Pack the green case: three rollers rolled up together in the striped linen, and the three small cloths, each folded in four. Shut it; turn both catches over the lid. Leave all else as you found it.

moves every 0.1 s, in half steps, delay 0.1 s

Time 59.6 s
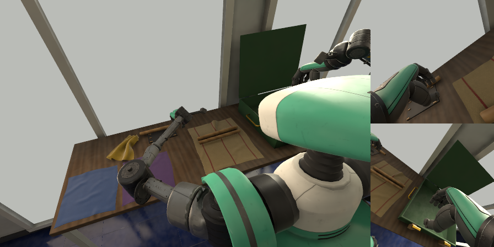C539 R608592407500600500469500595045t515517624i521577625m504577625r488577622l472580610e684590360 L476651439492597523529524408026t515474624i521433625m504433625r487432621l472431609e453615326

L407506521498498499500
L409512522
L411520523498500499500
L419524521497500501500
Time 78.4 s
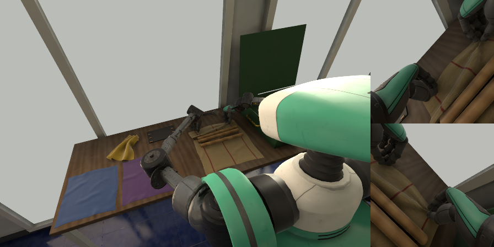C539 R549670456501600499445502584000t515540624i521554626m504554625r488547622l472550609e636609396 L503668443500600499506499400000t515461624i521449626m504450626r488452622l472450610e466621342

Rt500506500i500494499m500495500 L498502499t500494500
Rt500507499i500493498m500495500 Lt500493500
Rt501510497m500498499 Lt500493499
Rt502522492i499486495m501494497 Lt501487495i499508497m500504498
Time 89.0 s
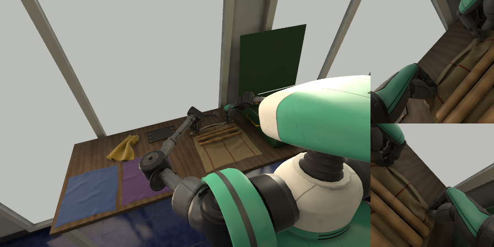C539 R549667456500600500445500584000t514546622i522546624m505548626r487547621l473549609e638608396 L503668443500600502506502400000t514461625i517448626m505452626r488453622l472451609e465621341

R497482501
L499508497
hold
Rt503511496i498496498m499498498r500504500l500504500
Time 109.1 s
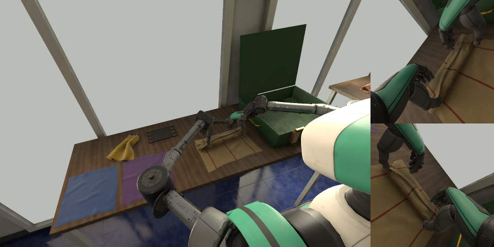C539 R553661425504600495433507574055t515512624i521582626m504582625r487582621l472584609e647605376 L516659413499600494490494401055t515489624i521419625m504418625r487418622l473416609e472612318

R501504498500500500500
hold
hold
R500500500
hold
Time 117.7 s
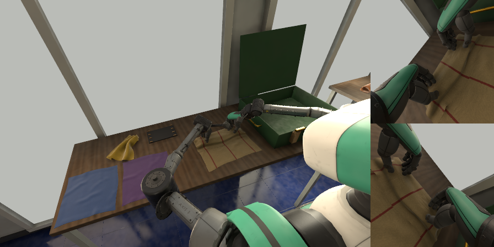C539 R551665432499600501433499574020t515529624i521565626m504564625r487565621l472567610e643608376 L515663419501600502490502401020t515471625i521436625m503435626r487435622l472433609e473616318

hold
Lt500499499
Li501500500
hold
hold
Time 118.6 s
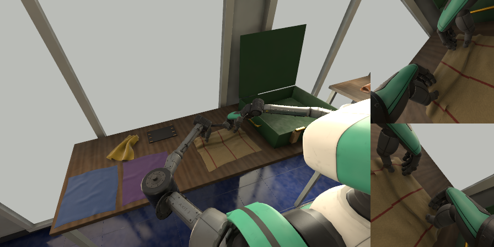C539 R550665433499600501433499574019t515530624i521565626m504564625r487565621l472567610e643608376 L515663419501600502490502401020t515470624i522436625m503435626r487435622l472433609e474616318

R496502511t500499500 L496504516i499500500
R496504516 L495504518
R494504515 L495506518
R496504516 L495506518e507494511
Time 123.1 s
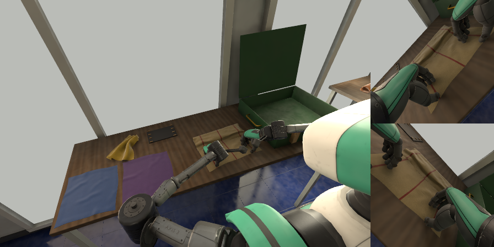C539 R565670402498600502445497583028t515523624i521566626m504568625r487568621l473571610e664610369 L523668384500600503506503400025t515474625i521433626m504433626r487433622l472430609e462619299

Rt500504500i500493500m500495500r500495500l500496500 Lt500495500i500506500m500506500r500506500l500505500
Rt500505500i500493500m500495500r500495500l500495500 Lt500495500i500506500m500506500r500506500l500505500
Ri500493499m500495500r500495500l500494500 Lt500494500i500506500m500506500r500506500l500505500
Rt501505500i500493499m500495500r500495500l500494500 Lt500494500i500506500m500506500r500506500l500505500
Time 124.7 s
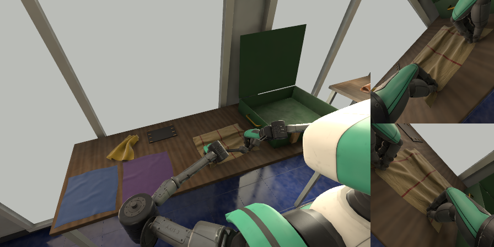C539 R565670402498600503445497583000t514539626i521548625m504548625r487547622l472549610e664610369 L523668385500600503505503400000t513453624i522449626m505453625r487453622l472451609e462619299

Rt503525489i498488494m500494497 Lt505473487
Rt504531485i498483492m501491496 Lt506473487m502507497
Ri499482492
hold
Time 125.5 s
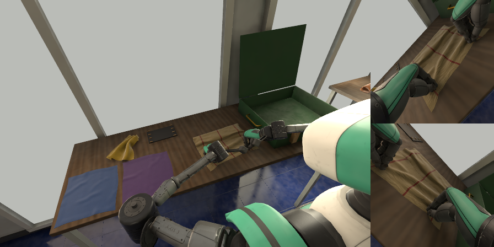C539 R566670402498600503445497583000t515543624i521549625m506547625r487547622l472549609e665610369 L523668385500600503506503400000t513452624i521449626m504454625r487453622l472451609e462619299

Li498519491
L500502504
R499506502 Le501492505
R498506503 L500502504
R498506503
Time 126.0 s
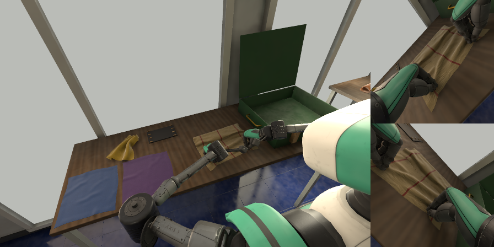C539 R565670403498600503445497583000t515543625i521549625m506547625r487547622l472549609e664610369 L523668385500600503506503400000t513452624i522449626m504454625r487453622l472451609e462618299

R498506503 L500502504
L500502504
R498506503
L500502504
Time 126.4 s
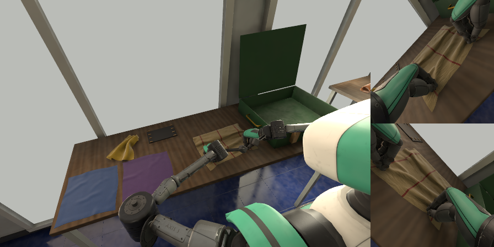C539 R565670403498600503445497583000t515543625i521549625m506547625r487547622l472549609e664610370 L523668386500600503506503400000t514452624i522449626m504454625r487453622l472451609e462618300

hold
R499506502
hold
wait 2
R501498503 L499494502
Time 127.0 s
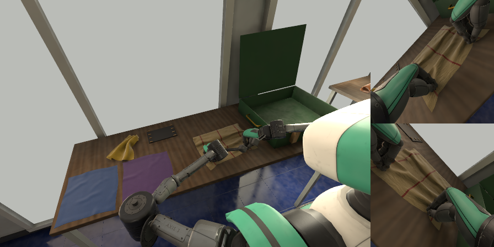C539 R565670403498600503445497583000t515543625i521549625m506547625r487547622l472549609e664610370 L523668386500600503506503400000t514452624i522449626m504454625r487453622l472451609e462618300

R501490503 L500486504
R500482504 L500478504
R499478502 L501476503
R499480502 L499480502
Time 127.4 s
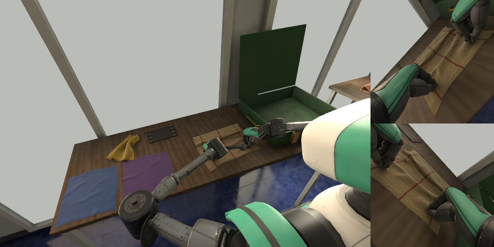C539 R565668404498600503445497584000t515543625i521549625m506547626r487547622l472549609e664609370 L523666387501600503506503400000t514452624i522449626m504454625r487453622l472451609e462617300

R500484500 L499486502t501504500i499502499m500496500r500496500l500498500
L499492502t501505500i499501499l500496500
Rt501500500i500502500m498503500r500504500l500504500 Li499502499
Rt501500500 Lt502492497i499509497m501500500
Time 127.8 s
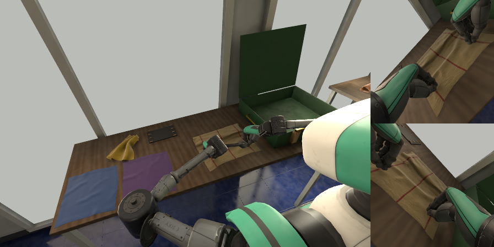C539 R565665404498600503445497583000t515542625i522550626m506548626r487548622l472550609e664608370 L522663387500600503506503400000t514454623i521447626m504452624r487450621l472448609e462616301

Rt500504499i499499499m498502499 Lt502491497
Rt501509497i499495498m499499499 Lt501500500i500504499m499498501
Rt500504498i499497499m500500499 Lt501502500m499497501
Lt500502500i500503499m499497501
Ri500497499
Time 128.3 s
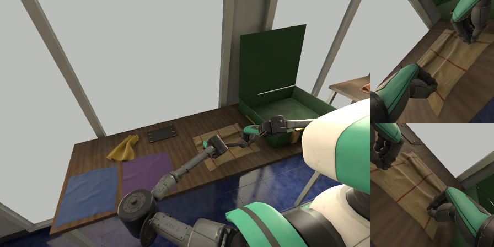C539 R565666404498600503445497583000t514542624i521552626m504550625r487551622l472553609e664608370 L522663387500600503506503400000t515455623i522447626m504451624r487449622l472447609e462616301

Rt501504499 Lt500500499i499503499
Li499503499
hold
Rt500500499i499500500m500502501r500503500l500503500 Lt500503500i500499500m499496501r500497500l500497500
R500500500t500489501i501511502m500509501r500509500l499511501 L500502500t500514502i501488502m499489502r500491500l499490501
R500502500t500477501i501519501m500520502r500518500l499519501 L500502500499500502500t501525502i501476502m499475503r500481501l500481501
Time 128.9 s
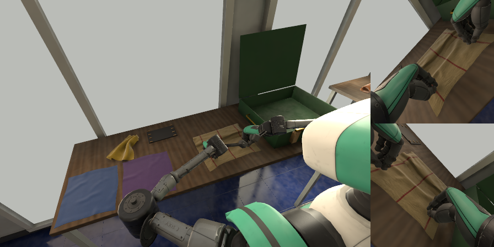C539 R565666404498600503445497583000t514542624i521553626m504551625r487553622l472555610e664608370 L522663387500600503506503400000t514457623i522447626m503448626r487448621l472445609e462616301

R500504500498500499500t500476500i500521499m500522500r500521500l500519500 L500504500t501525501i500477500m500482500r500479500l500480500
R500504500i499515498r501514500l501512499 Lt500516499i499486498m501487498l501489499
R500504500t500494499m500508499r500509500l501508499 L497504501498500499500t500506499i499496498m501494498r500491499l501492499
L497504501r500496500
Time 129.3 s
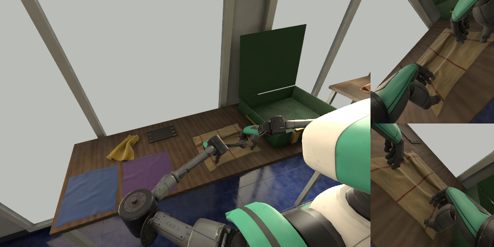C539 R565666404499600502445498583043t515517624i521576625m504575625r488575622l472576610e664608370 L522664387500600502505502400044t515483624i522423626m503425625r487425621l472424610e462616301

R502504501r500502500 L499504502
R502504501498500499500 L499504502
R502504501 L499504502t500499501i499501500m501500500
R500502500
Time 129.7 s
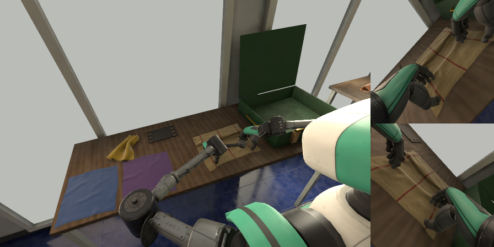C539 R565667404499600501445499584044t515517624i521577625m504576625r488577622l472579610e663608370 L522665387500600502505502400045t515483624i522423626m503423625r487423622l473421609e462617301

R501502498 L500502500497500501500
R501502498 L500502500
R500502500 L500502500
R500502500
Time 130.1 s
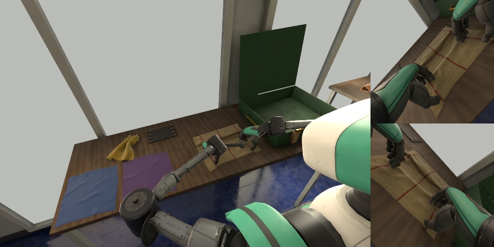C539 R565668404499600501445499584044t515517624i521577625m504576625r488577622l472579610e663608370 L522665388500600500505500400044t515483625i521424626m504423625r487423622l473421609e463617302

hold
L500500500
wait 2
R500504500 L500504500
R500510500 L500510500
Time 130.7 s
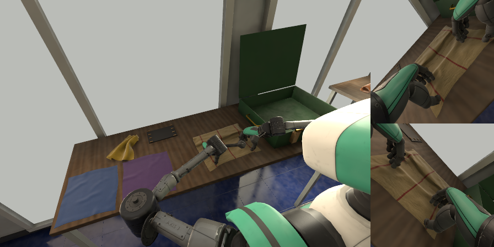C539 R565668404499600501445499583044t515517624i521577625m504576625r488577622l472579610e663609370 L522666388500600500505500400044t515483625i521424626m504423625r487423622l473421609e463617301

R500514500 L500514500
R500512500 L500512500
R500510500 L501510498
R500508500 L501508498
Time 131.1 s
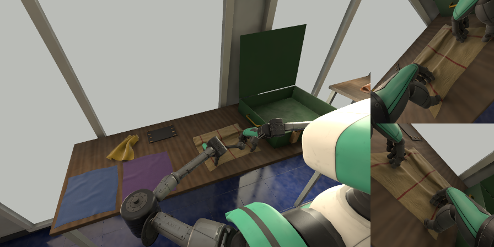C539 R565670404499600501445499583044t514517624i521577625m504576625r488577622l472579610e663610370 L522668388500600501505501400044t515483625i521424626m504423625r487423622l473421609e463618301

R500510500
Rt501501501
Rt502501501 Li501500499
hold
L500506500
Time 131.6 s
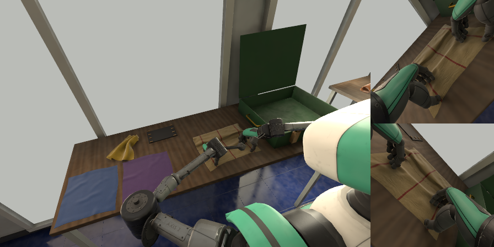C539 R565670404499600501445499583044t514517625i521577625m504576625r488577622l472579610e663610370 L522668387500600501505501400044t515482624i522424625m504423625r487423622l473421609e463618301

Rt503501500
hold
Rt501505500i500495500m500495500r500495500l501496500 Lt501495500i499504501m500505500r500505500l500504500
hold
R502510501500502500500m500495500r500495500l500496500 Li500504500m500505500r500505500
R502510501t501505500i500496500m500497500r500497500l500497500 Lt500499500i500502500m500501500r500505500l500505500
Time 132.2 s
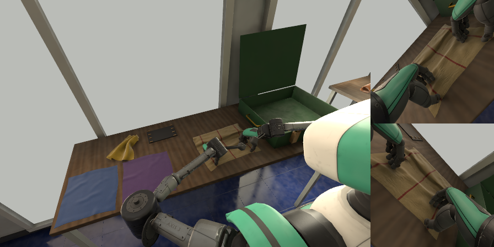C539 R565670404499600501445499583039t514518624i521572625m504572625r488572622l473575610e663610370 L522668388500600501505501400037t515479625i521426626m504428625r487427622l473424609e463618301

Rt501505500l500497500 Lt501489498i500507499m500503500r500505500l500507500
Rt501506500i500498500 Lt502479494i500512497m500505498
Rt502507499i500499500m500499500r500495500l500495500 Lt502475493i500515497m500507498r500503500
Rt502515497i500494499m500496499r500494500l500494500 Lt501486496i500510498m500505499r500504500l500503500
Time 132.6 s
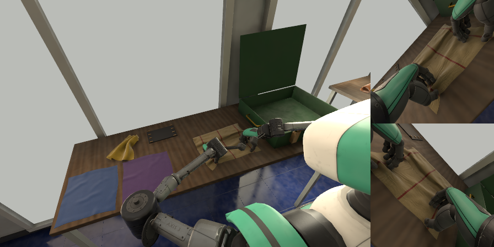C539 R565670404500600500445500584034t514520625i521569625m504569625r488569622l473571610e663610370 L522669387500600501505501400009t517460620i521437623m504433624r487433622l472431610e463618301

Rt503521495i499491498m500494498 Lt500500501i500503500r500504500l500504500
Rt502515497m500495499r500497500l500497500 Lt499507503i500499501m500502501r500505500l500505500
Rt501505500i500497500r500497500l500497500 Lt499508503i500498501l500504500
Rt499496502i500500501m500499501r500496500l500496500 Lt499507503r500503500l500503500
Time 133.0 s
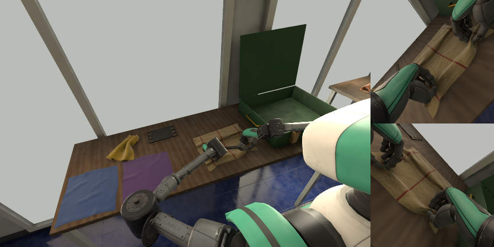C539 R565671404499600501445499584009t516538621i520561624m504563624r488563622l472565610e663610370 L522669388500600501505501400008t516461621i521440624m504436624r487439622l472437610e463618301

Rt499495502m500499501r500496500l500496500 Lt499506502i500498501
Rt499495502r500497500l500497500 Li500498501l500501500
Rm500498500r500497500l500497500 Lt500503501r500501500l500501500
Rt500496501 Lt500503501i500498501
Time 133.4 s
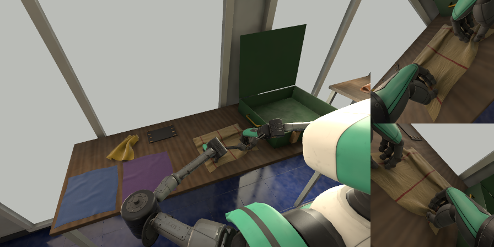C539 R565670404499600501445498584012t516535623i520562624m504562625r488558622l472560610e663610370 L522668388500600501505501400014t515466623i521439624m504436624r487440622l472439610e463618301

Rt500495501 Lm500500501
Rr500499500 Lr500501500
Rm500500501 Ll500501500
Lm500501500
Rt499495502 L498506499503500499500
hold
Rl500499500 L498508499503500499500
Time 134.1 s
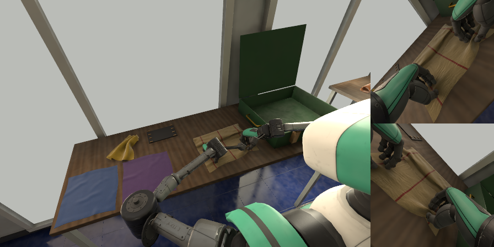C539 R565670404499600501445498584014t516533623i520562625m504562625r488557622l472559610e663610370 L522668388500600502505502400015t516467624i521438625m504437625r487442622l472440609e463618301

Rt500497501m500499500r500499500 L500508500
Ri501500501
Rl500499500
Rm500499500
Rt500504499i500496499m500497499r500499500 Lt500496500i500502500m500501500
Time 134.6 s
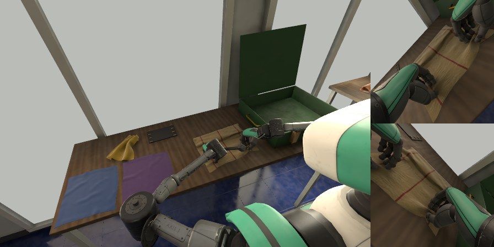C539 R565670404499600501445498584013t515533624i521562625m504561625r488556622l472558610e663610370 L522668387500600503505503400015t515467623i521438625m504437625r487442622l472440609e462618300

Rt501513496i499491497m500494498l500499500 Lt501487496i500507498m500504499
Rt502522491i499487495m500492497 Lt502477492i499512496m500507498r500501500
Rt502521491i499488496m500493498r500499500 L499506502t502478490i499512495m500508497r500502500l500502500
Rl500499500 Li499510496
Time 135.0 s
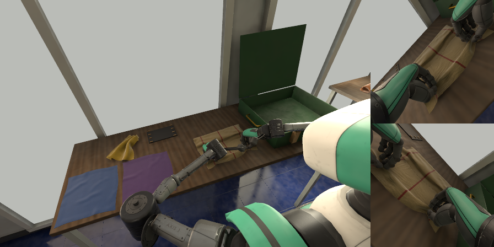C539 R565671404499600501445499584000t516542621i521555623m504556624r488555622l472557610e663610370 L522669388500600503505503400000t516457621i521442624m504442623r487442622l472440609e463619300

Rr500499500 Lt502484493i500511496m500503499r500502500l500502500
Rt502518492i500489496m500494498r500498500l501498500
Rr500498500l501498500 Li500512496m500502500r500502500l500501500
Ri500488496m500493498r500498500l500498500 Lt502484493i499513496m500503500l500502500
Rt502519492r500498500l500498500
Ri499487495 Lt502483492i499514495m500503499r500502500
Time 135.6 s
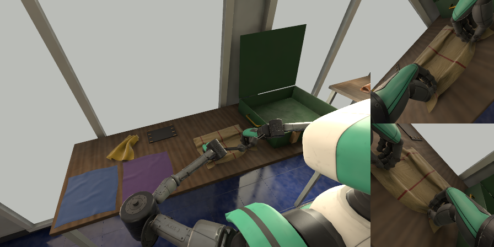C539 R565670404499600501445498584000t517542622i522555624m504555624r488552622l472554610e663610370 L522669388500600503505503400000t516455621i521442624m504446623r487445622l472444610e462619300

R503506499498500499500t502520491m501493497r500498500l500498500 Lt502482492i499515495m500504499l500502500
Rt502520491i498486495m501495498
Lr500501500
Rm500495498r500499500l500499500 Lt502480490i499516494m501504498r500502500l501501500
Rt502521491i499485494m500494498r500498500l500499500 Ll501501500
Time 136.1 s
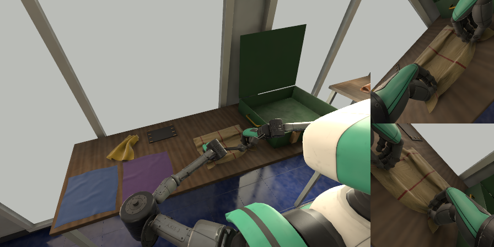C539 R565670404499600501445498584000t516543622i521555625m504551624r488550622l472552610e663610370 L522668388501600504505504400000t517456622i521443625m504447624r487448622l472446610e462618300

Rt502521490
R503500502l500499500 L498500499
R502492504500500500500t502522490i498484494l500499500 L497492501497500501500
R501480505 L495478504
R499468506m501494497r500499500l501499500e499480502 L495468509497500501500l500501500
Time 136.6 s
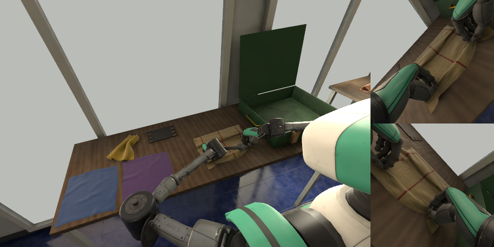C539 R565669405499600501445499584000t515543623i520555626m504551624r488548622l472550610e664609370 L522667388500600502505502400000t517455622i522443625m505447624r487449622l473447610e462618301

R497462510i500483493m501493497l501498500 L495464509
R497464514498500499500t503523489r500499500 L495464513
R496466516 L494466515497500501500
R494468519497500498500 L492468518496500500500
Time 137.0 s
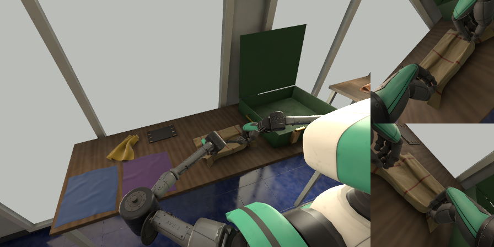C539 R564662407499600500445499584000t516543623i521555626m504551625r488547622l473549610e663605371 L520660390500600501505501400000t517455622i522443625m505447624r487449622l473447610e463615303

R493470521 L493468521496500500500
R493472524498500496500i499482493 L493470524496500500500
R493472524497500498500 L492472526496500500500
R492472526495500497500 L491474527496500500500e509482521
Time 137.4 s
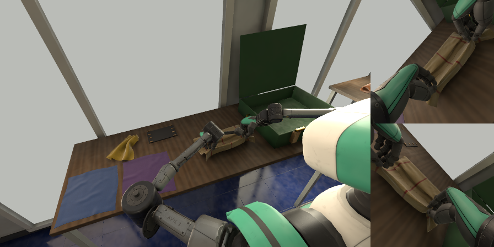C539 R563656412501600498445502584000t517543623i523554626m505551625r488547622l473548610e660603372 L519654395500600498505498400000t517455622i522443625m505447624r487449622l473447610e464613306

R491476527495500497500m500492496 L489476528496500500500
R490478529496500495500 L490478529496500500500
R489480531497500498500 L489482531494500499500
R488484532497500498500 L488484532494500499500
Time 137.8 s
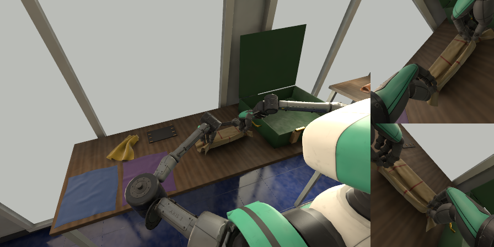C539 R561651418503600495445506583000t517543623i524554626m504550624r488547622l473548610e655601374 L517649400501600494505494400000t517455622i522443625m505447624r487449622l473447610e467610311

R490488533497500498500 L487486534496500500500
R489488535495500497500 L489488535496500500500
R489490535495500497500 L489490535495498501500
R487492534495500497500 L489494535495498501500
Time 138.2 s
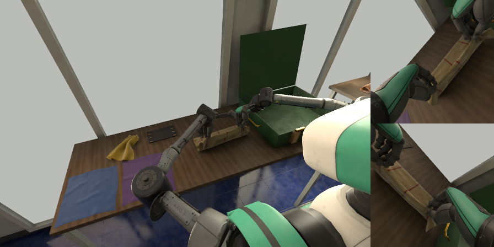C539 R559649424505599491445510583000t517543623i524554626m504550624r488547622l473548610e651600375 L515647407501600490505490401000t517455622i522443625m505447624r487449622l473447610e469609315

R489496535498500496500 L489498535495500501500
R489500535498500496500 L487502534496500500500
R489506535495500497500 L487506534494500499500
R487510534495500497500 L487508534494500499500
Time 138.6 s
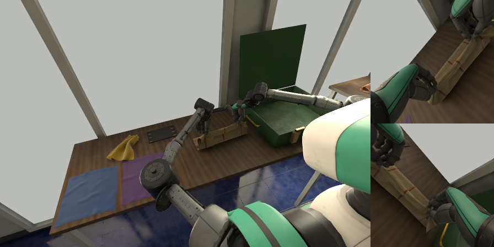C539 R557649430508599488446514583000t517543623i524554626m504550624r488547622l473548610e644600377 L513647413501599486506486401000t517455622i522443625m505447624r487449622l473447610e474608320

R487512534495500497500 L489510535496500500500
R490512533496500495500t501524489 L490512533496500500500
R491516532496500495500 L489516531493500500500
R490520529496500495500 L490520529493500500500
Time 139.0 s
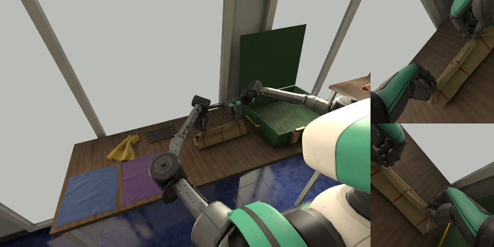C539 R554652438511598484446520582000t518544623i524554626m504550625r488547622l473548610e633601378 L510650421502598480505480402000t517455622i522443625m505447624r487449622l473447610e482608327

R491524527495500497500 L491524527493500500500
R492526526495500497500 L492526526493500500500
R492528526493500496500 L492528526493500500500
R492528523494500494500 L492528523493500500500
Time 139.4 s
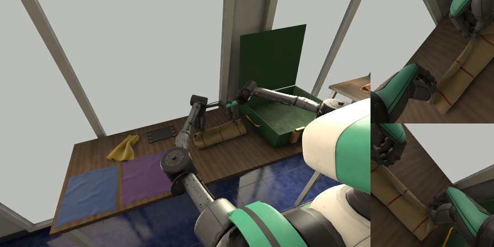C539 R552657443513597479446525581000t518544623i524555626m504550625r488547622l473548610e622603377 L509655426502597475505475403000t517455622i522443625m505447624r487449622l473447610e490608332

R493526521494502494500 L494526519493500500500
R494524515496500495500 L494524515495500501500
R497520510497500498500 L497518510496500500500
R499514506498500499500 L497514505497500501500
